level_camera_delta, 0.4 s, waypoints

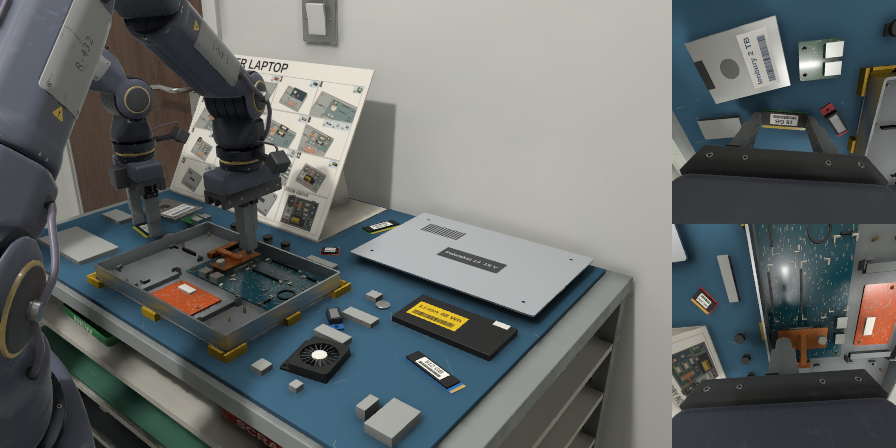R -141 383 853, 1 100 1, -66 1 -76, 0. L -342 410 992, 0 100 0, 62 0 -78, 65. Base. Camera 431, -1 39 92, 100 2 0

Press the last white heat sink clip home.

R501502500500500500500 L500500501500500500495 B500500500
